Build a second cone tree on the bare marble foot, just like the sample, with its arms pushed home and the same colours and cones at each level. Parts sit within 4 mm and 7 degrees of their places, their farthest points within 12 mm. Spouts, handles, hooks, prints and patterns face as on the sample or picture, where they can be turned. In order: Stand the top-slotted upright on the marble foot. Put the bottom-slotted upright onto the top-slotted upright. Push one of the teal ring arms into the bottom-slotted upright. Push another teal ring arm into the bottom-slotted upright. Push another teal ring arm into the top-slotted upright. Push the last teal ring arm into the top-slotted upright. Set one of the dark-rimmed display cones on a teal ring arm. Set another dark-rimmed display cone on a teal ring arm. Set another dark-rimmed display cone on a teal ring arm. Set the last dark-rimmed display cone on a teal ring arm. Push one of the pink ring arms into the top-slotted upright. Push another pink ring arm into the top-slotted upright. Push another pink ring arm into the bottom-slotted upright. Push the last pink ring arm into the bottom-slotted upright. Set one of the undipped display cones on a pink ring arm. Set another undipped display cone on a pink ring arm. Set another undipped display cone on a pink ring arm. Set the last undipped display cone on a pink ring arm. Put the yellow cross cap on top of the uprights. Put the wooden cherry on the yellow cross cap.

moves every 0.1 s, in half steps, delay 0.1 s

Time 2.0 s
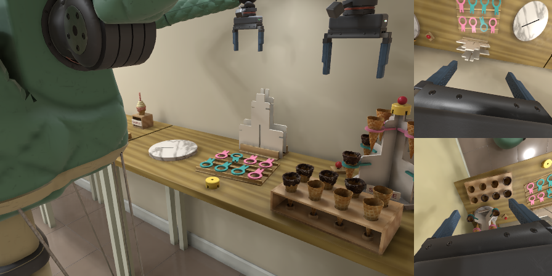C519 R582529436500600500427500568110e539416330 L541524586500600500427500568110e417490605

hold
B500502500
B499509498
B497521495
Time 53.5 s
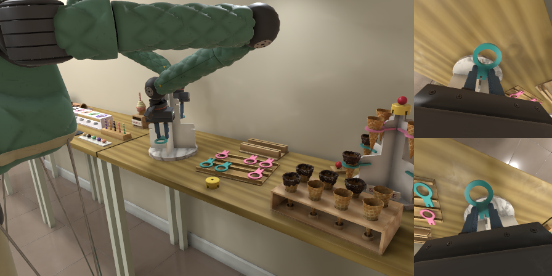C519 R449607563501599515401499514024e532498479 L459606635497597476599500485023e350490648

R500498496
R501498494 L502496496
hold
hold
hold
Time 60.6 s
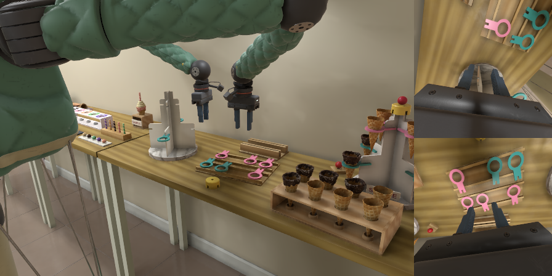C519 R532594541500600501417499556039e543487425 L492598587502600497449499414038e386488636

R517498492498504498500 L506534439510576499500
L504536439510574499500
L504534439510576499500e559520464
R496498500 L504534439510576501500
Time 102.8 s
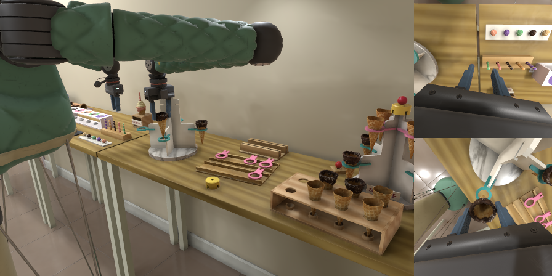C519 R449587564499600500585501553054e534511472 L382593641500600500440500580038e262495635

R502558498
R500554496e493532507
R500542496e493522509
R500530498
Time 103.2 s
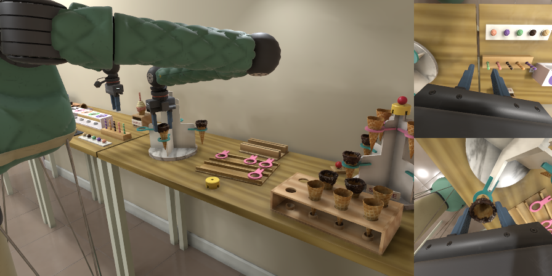C519 R450599564500600499585501553054e533518473 L382593641500600500440500580038e263495635

R500520496
R500510496
R500504496500500500516
hold
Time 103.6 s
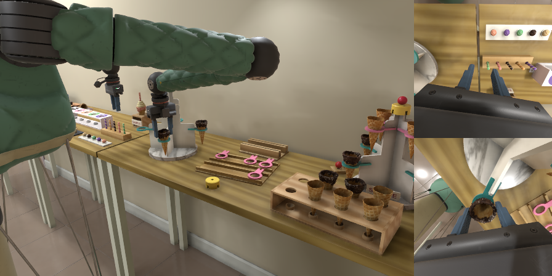C519 R450604564500600499585500553054e532520473 L382593641500600500440500580038e262495635

hold
hold
hold
hold
R500488498
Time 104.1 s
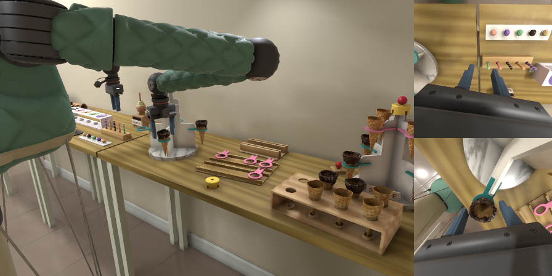C519 R450605564500600499585501553070e532520473 L382593641500600500440500580038e263495635

R500476498
R504458496
R509444489
R528444475500502500500
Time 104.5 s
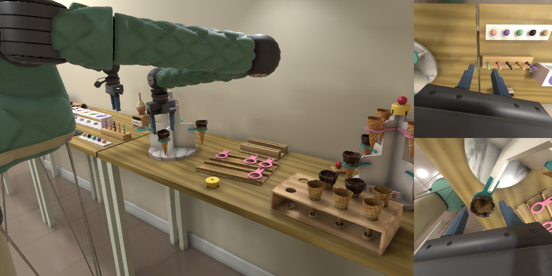C519 R450598563500600499585500553070e533518472 L382593641500600500440500580038e263495635

R549456461500504500500
R575474443500506500500e528476417
R592492429500506500500e528484397
R603502422500508500500e525488385
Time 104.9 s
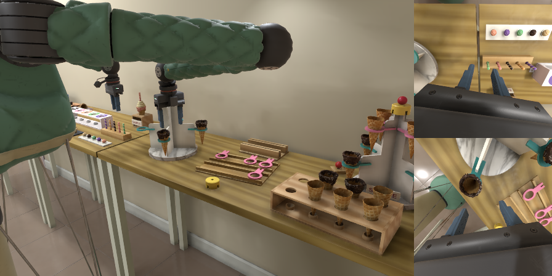C519 R462591554500600499587500550070e538512460 L382593641500600500440500580038e263495635

R603504422500508500500e519492384
R605504422500508500500e513492382
R605506420500508500500e507492383
R605506422500508500500e501492387
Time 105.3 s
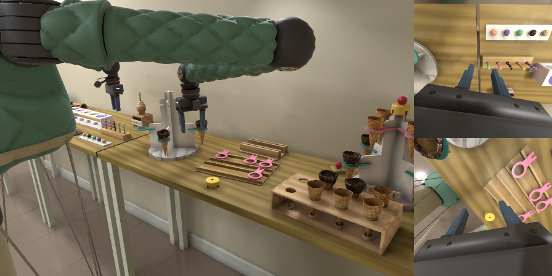C519 R485592538500600500589501545070e542509433 L382593641500600500440500580038e262495634

R605506420500508498500e496492392
R605504420500508498500e490494398
R605504420500506500500e487492403
R607506419500508500500e483496409
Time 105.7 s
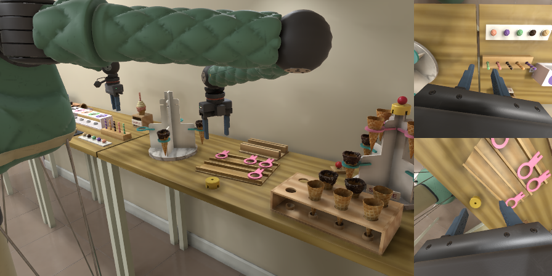C519 R507594522500600500592500540070e542507408 L382593641500600500440500580038e262495634

R607504421500508500500e482494413
R605506422500508500500e480494420
R609504419500508498500e479492428
R605504420500508498500e478498434
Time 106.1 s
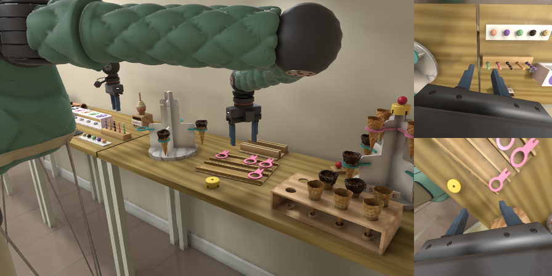C519 R529596506499600500594501534070e537505387 L382593641500600500440500580038e262495634

R607504419500508498500e478498440
R605506420500508500500e482496454
R605506422500508500500e482500458
R605504422500508498500e485496465
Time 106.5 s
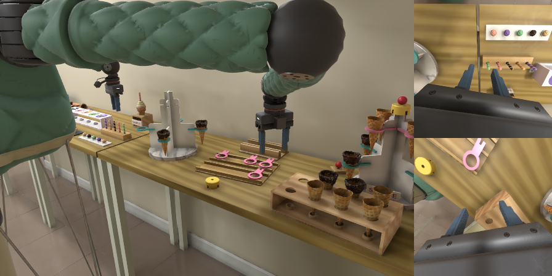C519 R552597490500600500596500529070e532504372 L382593641500600500440500580038e262495634

R605506422500508498500
R599504424500508498500
R596502429500508500500
R579502440
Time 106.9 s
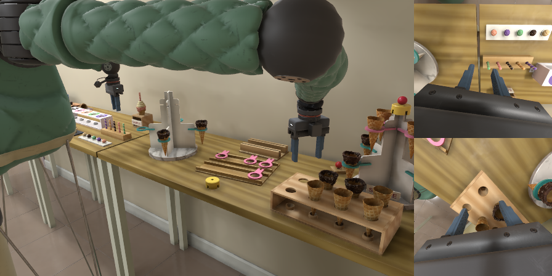C519 R574599473500600500597500523070e528503363 L382593641500600500440500580038e262495635

R556502456500504498500
R534500473
R515498487
R504496496
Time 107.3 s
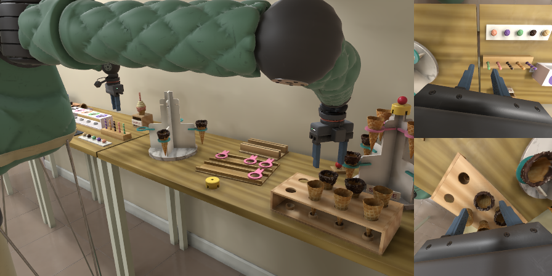C519 R585600465500600500598500521070e526504360 L382593641500600500440500580038e262495635

hold
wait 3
R498496500
R496496502
hold
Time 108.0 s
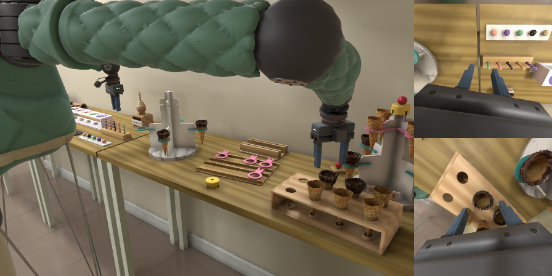C519 R586599465501600500598499521070e526504360 L382593641500600500440500580038e263495635

hold
hold
R498504500
R498514500
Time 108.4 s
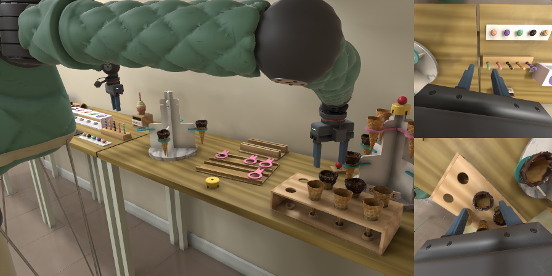C519 R585599466501600500598499521070e526504360 L382593641500600500440500580038e263495635

R498528500e512502523
R498540500e515506529
R498540500e512512525
R498536500
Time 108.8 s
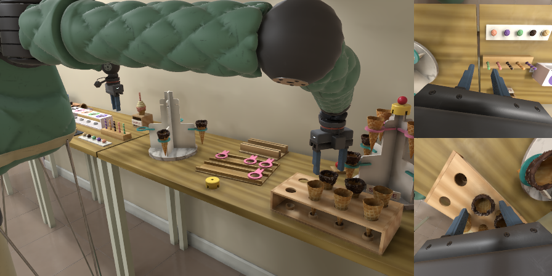C519 R585607466500600500598500521070e528504362 L382593641500600500440500580038e262495635

R498522498
R498512498
hold
R498500498
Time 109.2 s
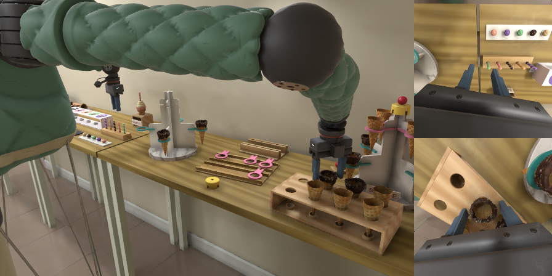C519 R586612466501600500598499521070e528506364 L382593641500600500440500580038e262496634

R498498498500500502481
hold
R498496500
hold
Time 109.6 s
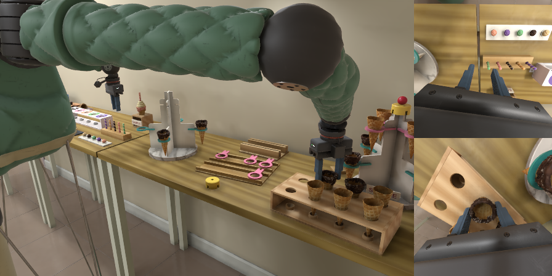C519 R585612466500600500598500521053e528506364 L382593641500600500440500580038e262496634

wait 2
R498488498
R498474498
R498454500
R498434500
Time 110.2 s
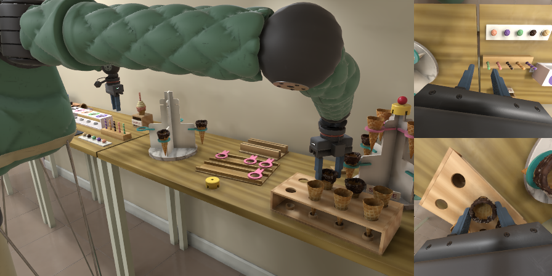C519 R585610466500600500598500521053e528506363 L382593641500600500440500580038e262496634

R498420498
R496410500
R493410509
R486420519e507480511
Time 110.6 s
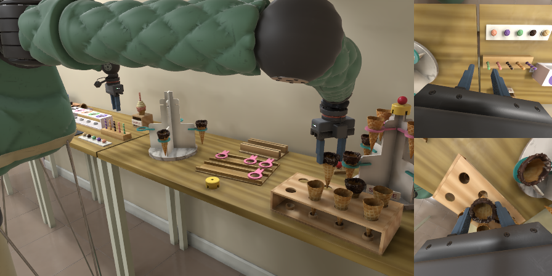C519 R585594466500600500598500521053e526502359 L382593641500600500440500580038e262496634

R472436543
R458452566
R444470588
R436478605e537498577
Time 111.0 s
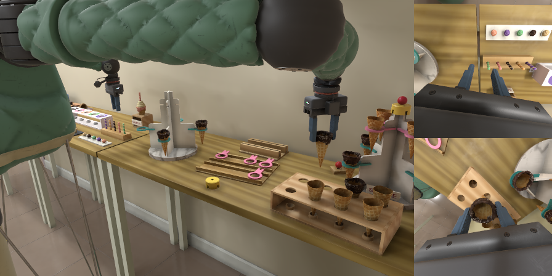C519 R580581474500600500598500521053e527499362 L382593641500600500440500580038e263495635

R432486609e538494583
R430486607
R430486607
R430484609
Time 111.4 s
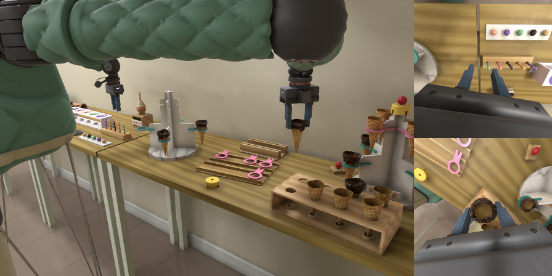C519 R567578497500600500598500521053e534498376 L382593641500600500440500580038e263495635

R432486605e532496601
R432486605
R432484609
R432484609
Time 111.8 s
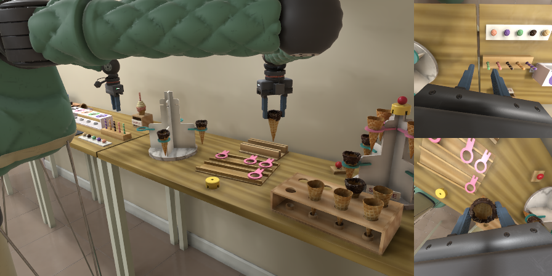C519 R552575520500600500598500521053e540497395 L382594641500600500440500580038e262496634

R432486609e515498619
R432486607e512494621
R432484607502500500500
R432486607
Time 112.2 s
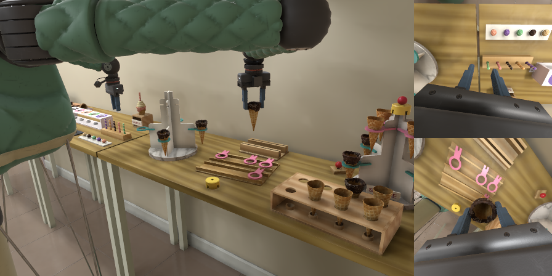C519 R538573543500600500598500521053e543496418 L382593641500600500440500580038e262495634

R432484607
R432486605
R434486605e484502626
R432484607e476498631
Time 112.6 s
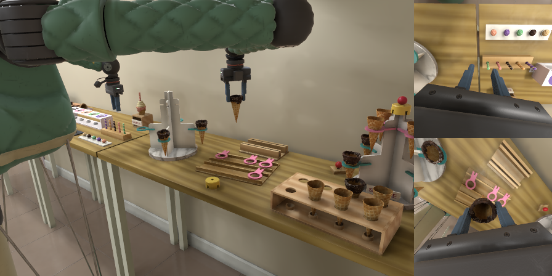C519 R524570566500600500598500521053e542497442 L382593641500600500440500580038e262495634

R434484605e470502629
R432486605e464504628
R429492599
R424494592
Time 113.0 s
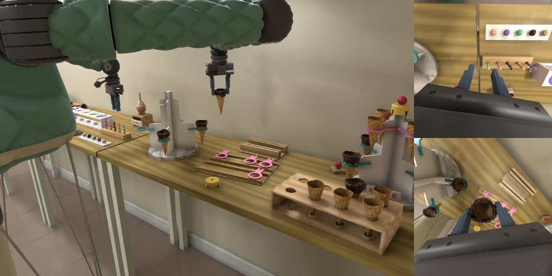C519 R509568590500600500598500521053e537495467 L382593641500600500440500580038e262495634

R414502585
R407510581
R401514576
R399516574
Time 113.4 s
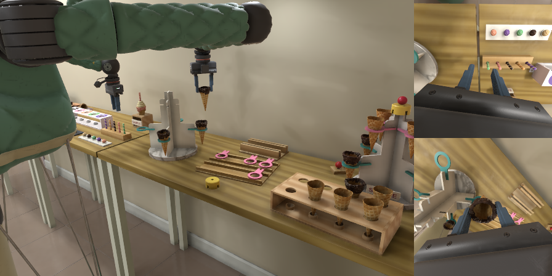C519 R491569610500600500598500521053e528497488 L382593641500600500440500580038e262495634

R398516572
R402518570
R412524563
R428532549e437526574
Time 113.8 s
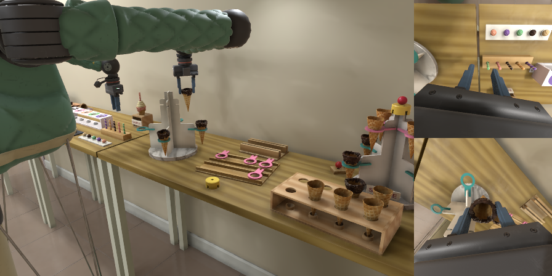C519 R470573625500600500598500521053e515500507 L381593641500600500440500580038e262495634

R455536530
R477532514
R492524503
R498510498
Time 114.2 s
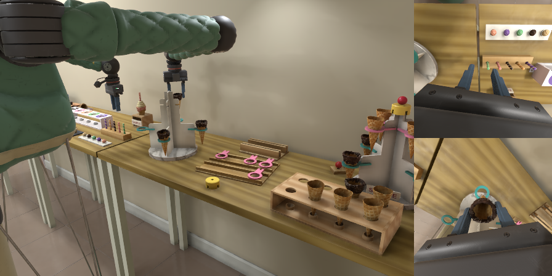C519 R459581634500600500598500521053e507504517 L382593641500600500440500580038e263495635

hold
hold
hold
hold
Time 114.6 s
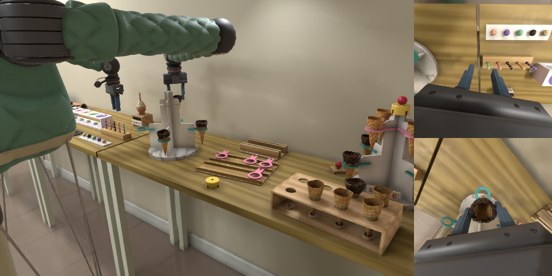C519 R459583634500600500598500521053e507505517 L382593641500600500440500580038e263495635

hold
R501496494
hold
hold
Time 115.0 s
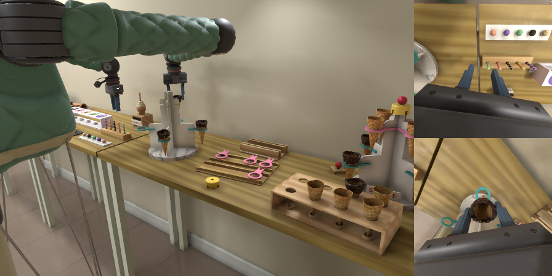C519 R459583634500600500598500521053e507505517 L381593641500600500440500580038e263495635

hold
hold
hold
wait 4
R500504496
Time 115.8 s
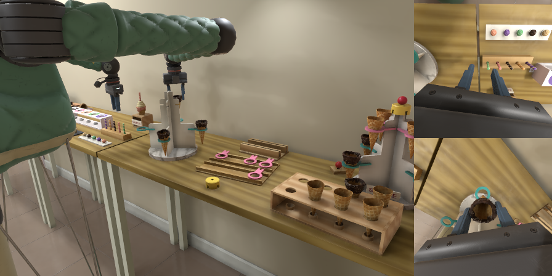C519 R459583634500600500598500521053e507505517 L382593641500600500440500580038e263495635

R500516496
R498532496
R498544496498500502500
R500556496
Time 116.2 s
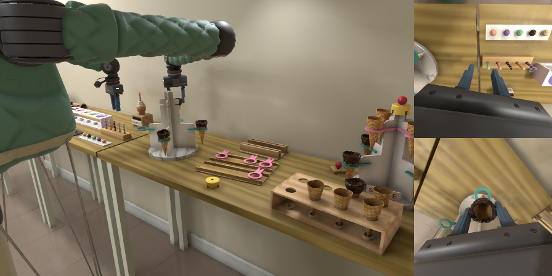C519 R459588633499600500598500521053e507507517 L382593641500600500440500580038e263495635

R502558496500500500500
R500554496
R500542498
R498530496
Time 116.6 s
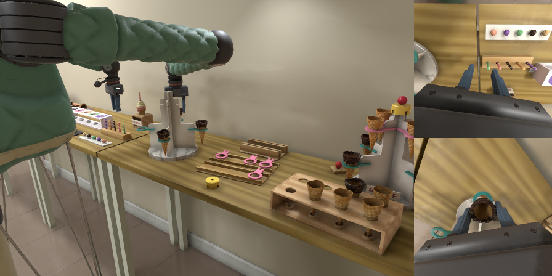C519 R459600634499600499598501521053e505514518 L382593641500600500440500580038e263495635

R500518496
R500508496
R500504498500500500517
hold
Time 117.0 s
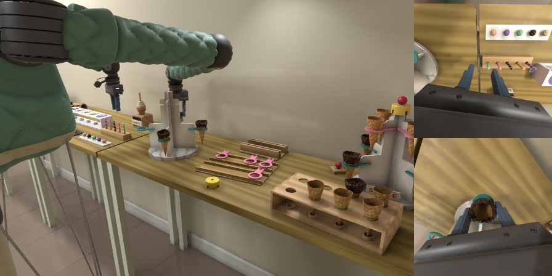C519 R459604633499600499598501521053e504517518 L382593641500600500440500580038e263495635

hold
R500496496
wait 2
R500488496 L496490500500494500500
R502476496 L492484503500486500500
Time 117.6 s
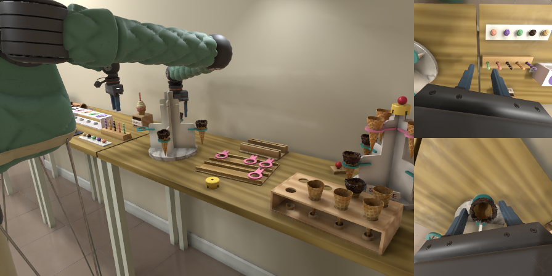C519 R459604633499600499598501521070e504518518 L382593641500600500440500580038e263495635

R504456496 L487470507500474500500
R509442491 L481458512500462500500
R524442476 L475450516500454500500
R544454460 L473448517500452500500
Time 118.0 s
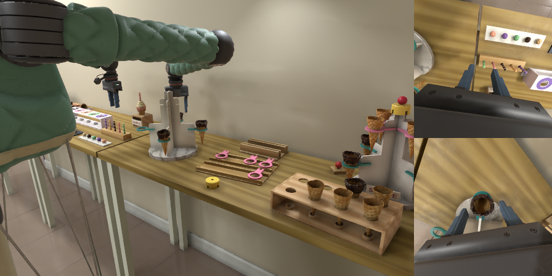C519 R460597633499600499598501521070e506513517 L379588644500600500427500568038e258495632

R571470443 L479454516500458500500
R590488429 L485466511500468502500
R601500420500500500500 L492478505500480502500
R603504418 L496488500500490500500
